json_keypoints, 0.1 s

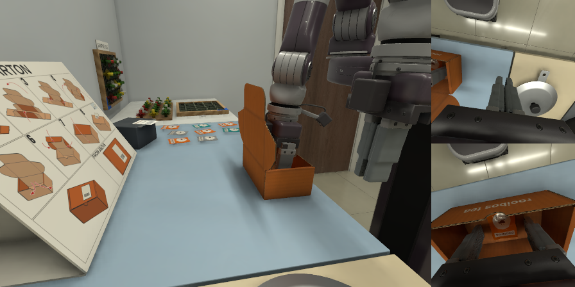R 424 84 21, 12 0 -99, 2 100 0, 78. L 380 296 121, 7 0 -100, 2 100 1, 6. Base. Camera 629 529 258, -16 -93 -34, -99 17 -2
{"right": {"points": [410.2, 84.2, 139.9, 423.1, 35.2, 20.5, 425.3, 133.5, 20.9]}, "left": {"points": [371.5, 295.4, 240.5, 380.7, 308.8, 120.9, 380.1, 282.8, 120.8]}, "base": [0.0, 0.0, 0.000]}

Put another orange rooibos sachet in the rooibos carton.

{"right": {"points": [409.0, 83.6, 165.8, 422.0, 34.6, 46.5, 424.2, 133.0, 46.9]}, "left": {"points": [371.3, 295.2, 240.6, 380.6, 309.7, 121.0, 380.0, 281.7, 120.9]}, "base": [0.0, 0.1, 0.000]}
